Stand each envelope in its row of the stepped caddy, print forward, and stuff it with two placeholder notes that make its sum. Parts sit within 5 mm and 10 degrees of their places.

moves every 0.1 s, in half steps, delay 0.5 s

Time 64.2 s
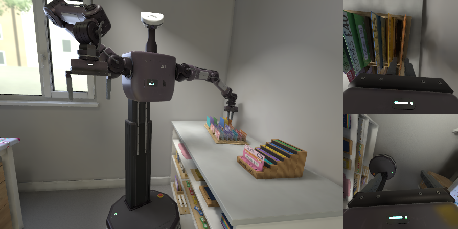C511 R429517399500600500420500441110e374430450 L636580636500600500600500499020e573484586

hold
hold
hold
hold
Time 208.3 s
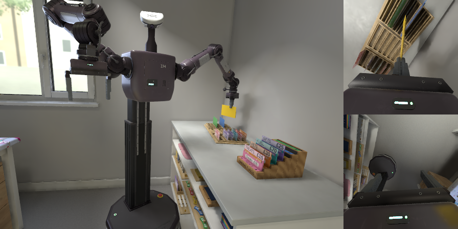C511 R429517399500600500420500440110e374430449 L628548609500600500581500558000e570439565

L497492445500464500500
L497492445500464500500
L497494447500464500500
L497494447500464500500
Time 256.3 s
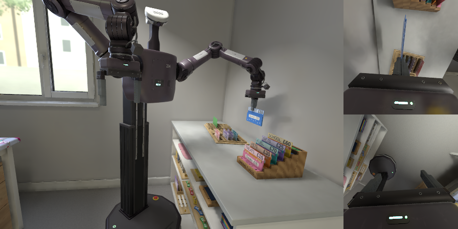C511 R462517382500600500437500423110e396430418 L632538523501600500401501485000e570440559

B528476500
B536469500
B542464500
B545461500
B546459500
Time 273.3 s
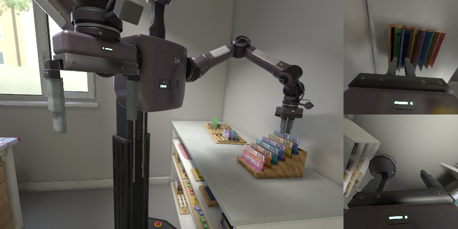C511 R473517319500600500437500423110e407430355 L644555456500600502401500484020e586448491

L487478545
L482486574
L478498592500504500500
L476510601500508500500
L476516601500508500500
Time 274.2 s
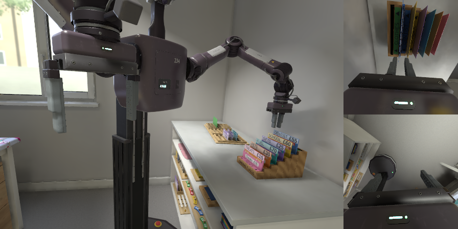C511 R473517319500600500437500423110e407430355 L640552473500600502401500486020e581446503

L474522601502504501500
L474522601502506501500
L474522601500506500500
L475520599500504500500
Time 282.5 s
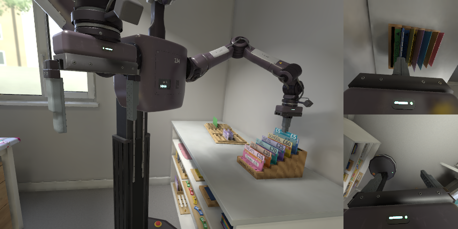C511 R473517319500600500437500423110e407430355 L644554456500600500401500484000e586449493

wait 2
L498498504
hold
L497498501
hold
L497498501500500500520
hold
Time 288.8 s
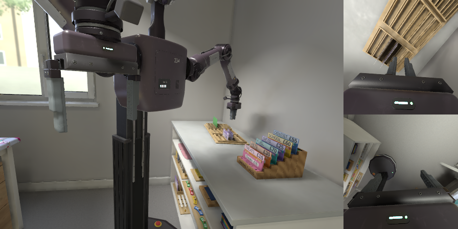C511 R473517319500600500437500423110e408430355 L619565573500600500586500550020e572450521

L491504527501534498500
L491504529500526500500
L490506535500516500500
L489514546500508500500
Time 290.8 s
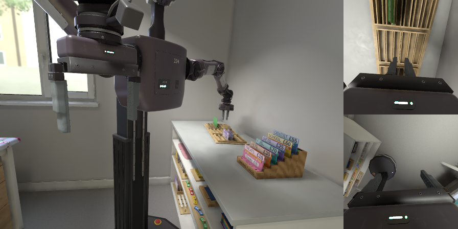C511 R472518326500600501437501423110e405430364 L612572603500600501600500499020e567474542

B479518500
B491508501
hold
hold
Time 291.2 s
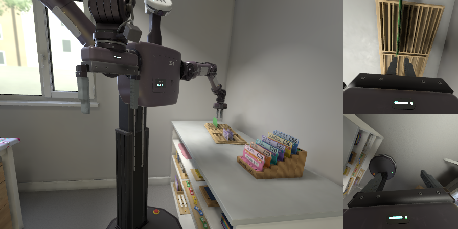C511 R467516350500600500437500422110e402430382 L607573628500600500600500499020e563474561

hold
hold
hold
hold
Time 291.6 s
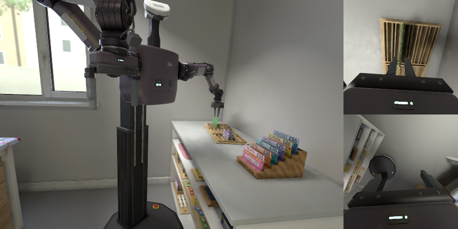C511 R465516359500600500437500422110e400430394 L604573637500600500600500499020e561473573

hold
hold
hold
L495506497
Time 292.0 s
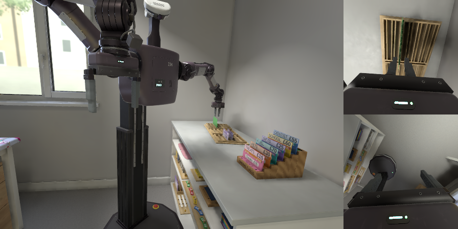C511 R466517359500600500437500422110e400430394 L605573636500600500600500499020e560474573

L492518498
L491528500
L494532499
L495528497
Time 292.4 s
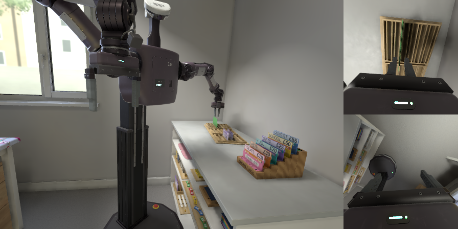C511 R466517359500600500437500422110e400430394 L605573637500600500600500499020e561473573

L496516498
L497506501
L497500501
hold
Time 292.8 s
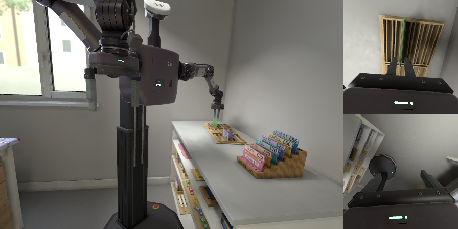C511 R466517359500600500437500422110e400430394 L604578636500600500600500499020e560477574

L498498499500500500480
hold
hold
hold
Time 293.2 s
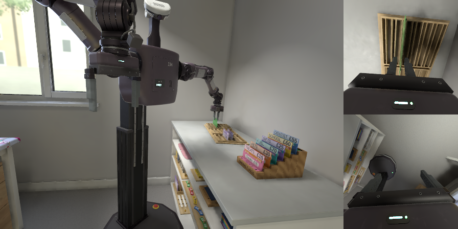C511 R466517359500600500437500422110e400430394 L604581636500600500600500499020e560479574

hold
hold
hold
hold
L496484500
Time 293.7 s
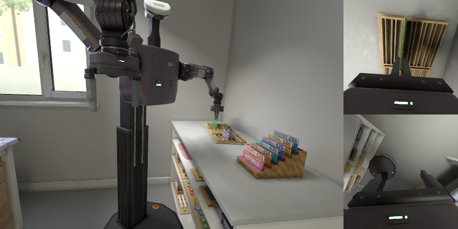C511 R466517359500600500437500422110e400430394 L604581636500600500600500499000e560479574

L496470498
L500458491
L502454481
L506458470
L508468460500496500500
L509478462500484500500
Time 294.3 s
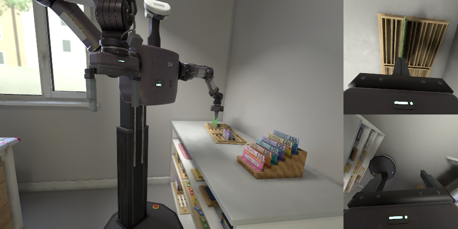C511 R466517359500600500437500422110e400430394 L604579636500600500600500499000e561476574

L508484470498472499500
L504486473498464499500
L505486471500462500500
L508484469500462500500
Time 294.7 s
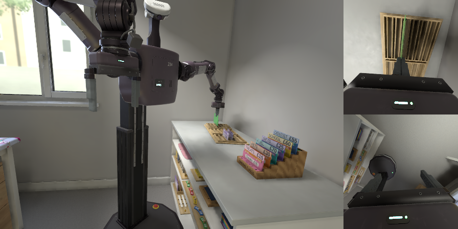C511 R466517359500600500437500422110e400430394 L605571632500600500600500499000e563468571

L508484466500462500500
L507484463500462500500
L507484463500462500500
L509484462500462500500
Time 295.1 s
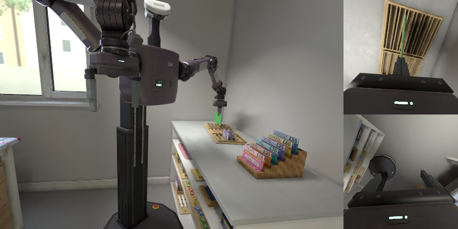C511 R466517359500600500437500422110e400430394 L607568625500600500598500518000e564460567

L511484459500464500500
L510482456500464500500
L511482454500462500500
L512482452498462499500
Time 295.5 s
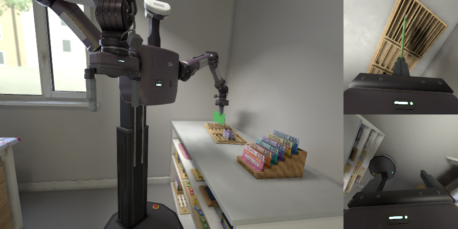C511 R466517359500600500437500422110e400430394 L610564617500600500587500549000e564452562

L509482453498462499500
L511482454500462500500
L511482454500462500500
L512484452500464500500
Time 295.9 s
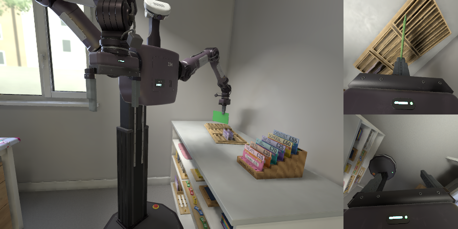C511 R466517359500600500437500422110e400430394 L612561609500600500572500569000e563448560

L512482452500464500500
L512482452500462500500
L511482454500462500500
L511484454500462500500
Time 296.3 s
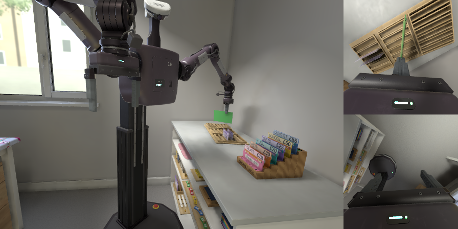C511 R466517359500600500437500422110e400430394 L615558598500600500549500587000e562442557

L512484452500462500500
L512482452500464500500
L509482453500464500500
L509482453500462500500
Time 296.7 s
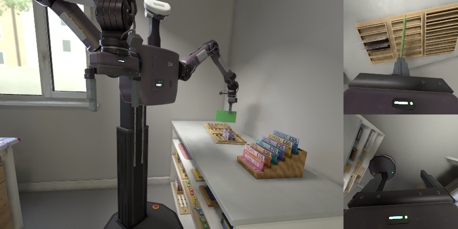C511 R466517359500600500437500422110e400430394 L619555588500600500522500598000e560439556

L512482452498462499500
L512482452498462499500
L511484454500462500500
L511484454500462500500
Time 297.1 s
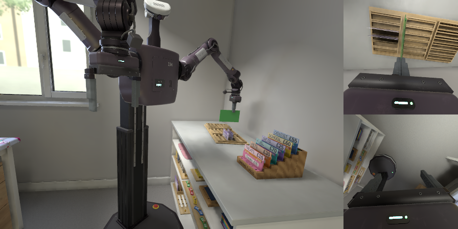C511 R466517359500600500437500422110e400430394 L622551576500600500490500599000e558436554

L511484454500462500500
L511482454500464500500
L511482454500464500500
L512484452500462500500
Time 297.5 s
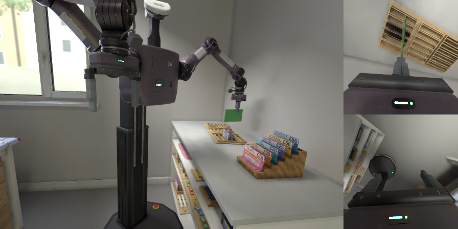C511 R466517359500600500437500422110e400430394 L625548567500600499464501593000e558436555

L511484454500462500500
L511482454500462500500
L511482454500462500500
L510484456500462500500
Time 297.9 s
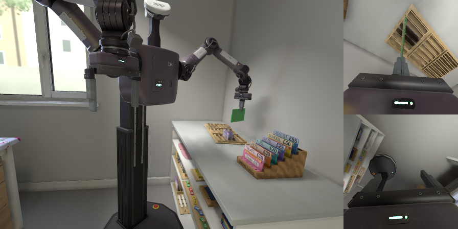C511 R466517359500600500437500422110e400430394 L628544557500600500439500579000e558436554

L509484458500462500500
L508486460498464499500
L508488464498464499500
L507488468500462500500
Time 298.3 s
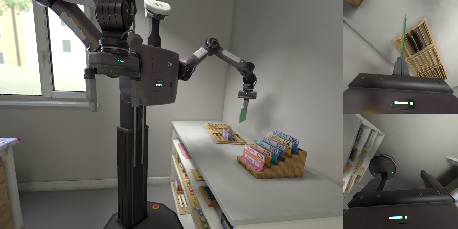C511 R466517359500600500437500422110e400430394 L631541547500600500419500558000e560437553

L506488470500462500500
L505490471500462500500
L505490476500462500500
L504490478500464500500
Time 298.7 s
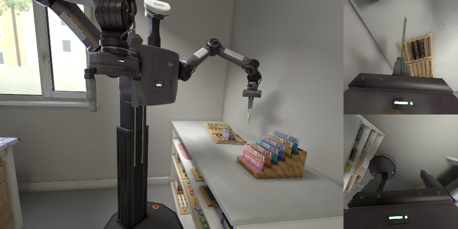C511 R466517359500600500437500422110e400430394 L634538537500600500405500532000e563438551

L504492478500464500500
L505492476500470500500
L504492473500478500500
L510492460
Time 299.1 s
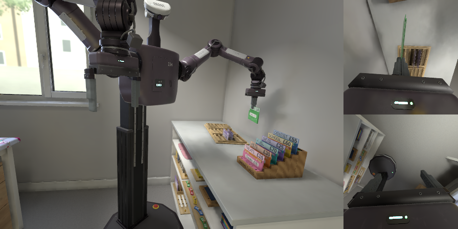C511 R466517359500600500437500422110e400430394 L636536530500600500400500500000e566440549

L512492452
L508496460
L505502476498500499500
L500502491
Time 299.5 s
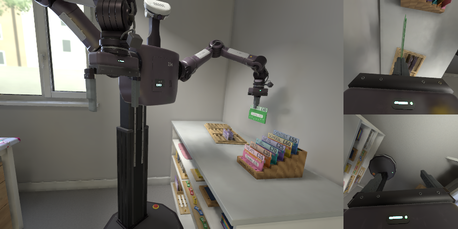C511 R466517359500600500437500422110e400430394 L638535525500600500403500477000e568441547

L497500501
hold
hold
B501500500
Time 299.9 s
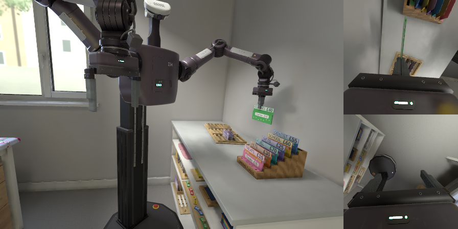C511 R466517358500600500437500422110e400430394 L641534516500600500404500473000e571441541

B507495495
B518487488
B530478480
B538472475
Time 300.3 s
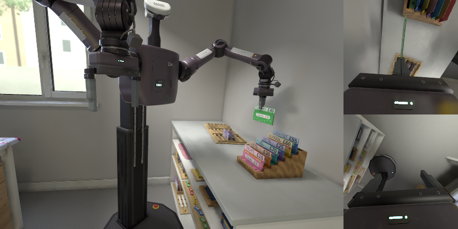C511 R466517359500600500437500422110e400430394 L641534515500600499404500473000e571441541

B541469472
L498498495 B539470473
B532476478
B522484486
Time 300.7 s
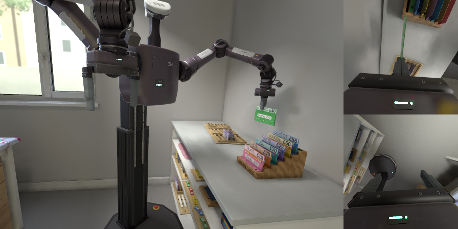C511 R465516356500600499436500423110e400430391 L642534510500600499403500474000e573442535

B509493494
hold
hold
hold
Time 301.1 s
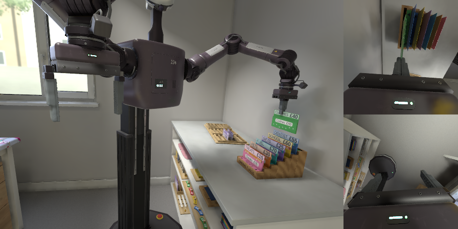C511 R460518332500600501430501429110e397430375 L649534471500600500402500482000e582441505

hold
hold
hold
hold
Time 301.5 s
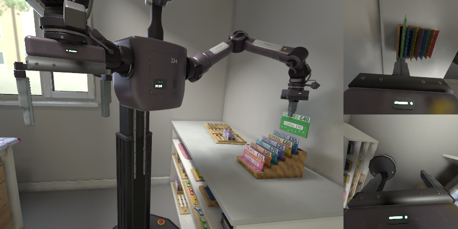C511 R457517327500600500428500431110e395430371 L650534460500600500401500485000e584441496

hold
hold
hold
hold
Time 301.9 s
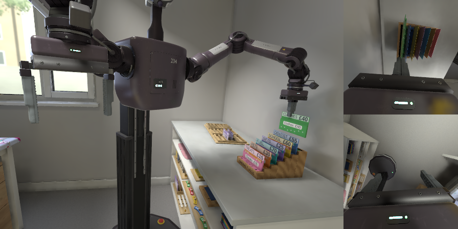C511 R457517327500600500428500431110e396430370 L651534460500600500401500485000e584442495

hold
hold
hold
hold
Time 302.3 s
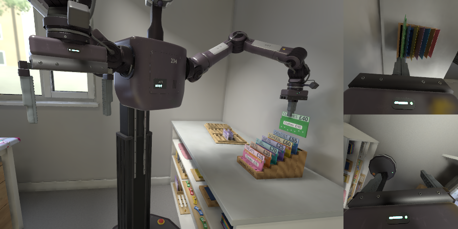C511 R457517328500600500428500431110e396430371 L650534461500600499401500485000e584442495

hold
hold
hold
hold
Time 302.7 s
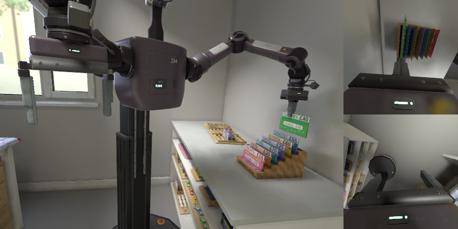C511 R457517327500600500428500431110e396430371 L650534461500600500401500485000e584441495

hold
L496508503
L498520504
L499534506
L500544509
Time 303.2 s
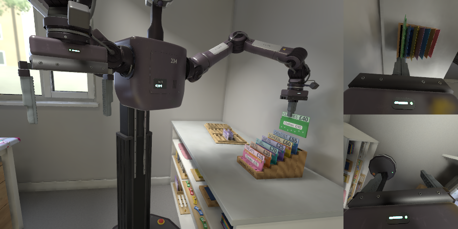C511 R457517327500600500428500431110e396430371 L650534461500600499401500485000e584442495

L499544506
L500536504
L499534502
L499534502
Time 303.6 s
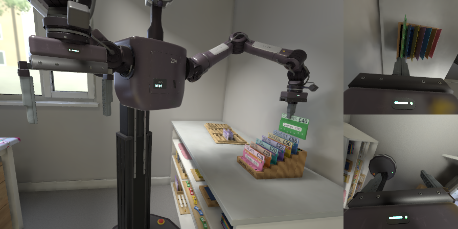C511 R457517327500600500428500431110e396430371 L650537461500600500401500485000e585443495

L499532502
L499528502
L497522501
L497514501
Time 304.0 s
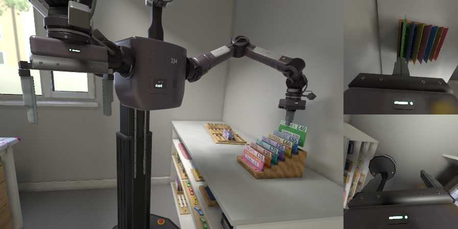C511 R457517327500600500428500431110e396430371 L651547462500600500401500485000e587447496

L497506501
hold
hold
L497498501500500500520
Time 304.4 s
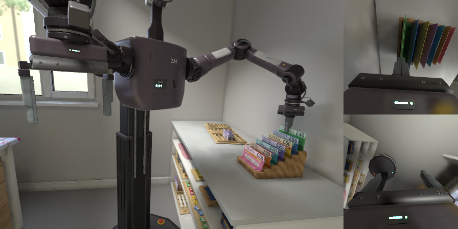C511 R457517327500600500428500431110e396430371 L651555463500600500401500485000e590451495

hold
hold
hold
hold
hold
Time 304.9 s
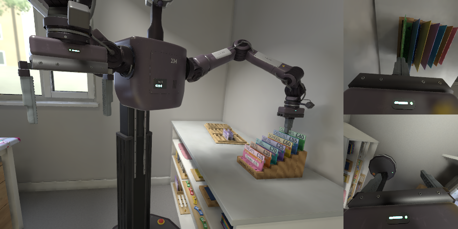C511 R457517327500600500428500431110e396430371 L651556463500600500401500485000e590452495

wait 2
L497486501
L496474503
L493462510
L490456522
L478468550
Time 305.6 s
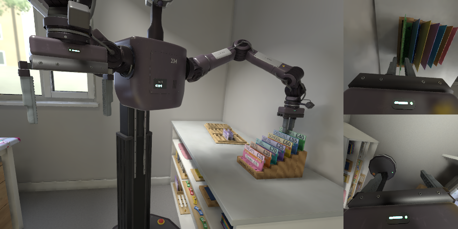C511 R457517327500600500428500431110e396430371 L651556462500600500401500485020e590452495

L468488576
L462506588502504501500
L462516593502508501500e467504564
L460524592500506500500e465502559
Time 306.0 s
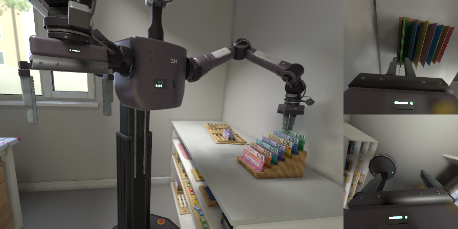C511 R457517327500600500428500431110e396430371 L651551463500600500401500485020e588449497

L460528592500504500500
L458528591502506501500
L460528592
L460528592501504498500
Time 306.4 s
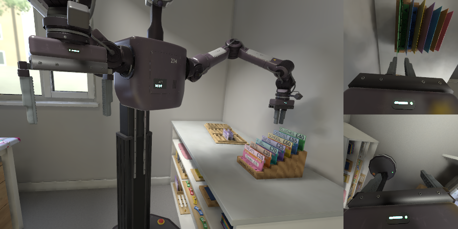C511 R457517327500600500428500431110e396430371 L645548478500600500401500486020e582448510

L460528592501504498500
L460528592500504500500
L460528592500504500500
L460528592502504501500
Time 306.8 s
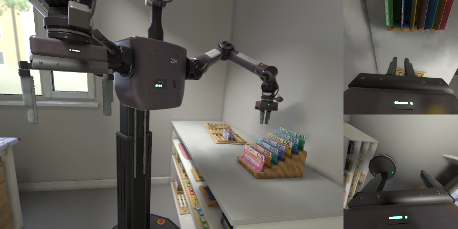C511 R457517327500600500428500431110e396430370 L637554498500600500400500491020e574448522

L461528590502504501500
L463528591500506500500
L461530590501508498500
L463532586501506498500
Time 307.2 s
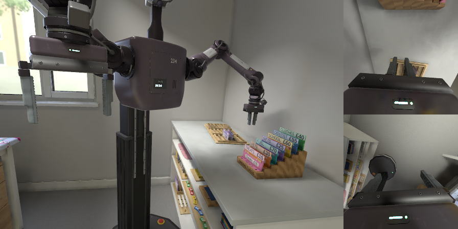C511 R457517327500600500428500431110e396430370 L628561518500600500400500494020e567446527

L466532579
L471532566500502500500
L477530547
L486522529
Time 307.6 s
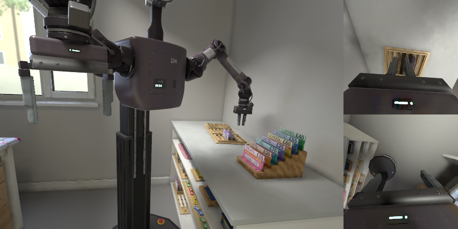C511 R457517327500600500428500431110e396430370 L620568538500600500400500498020e563446530

L491516514
hold
L497500501
hold
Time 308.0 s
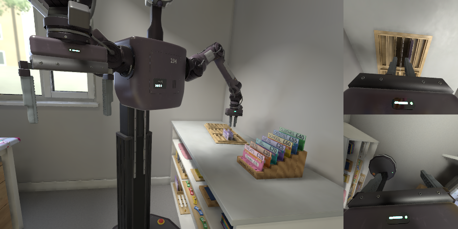C511 R457517328500600500428500431110e396430370 L612576556500600500400500501020e563450533

hold
hold
hold
hold
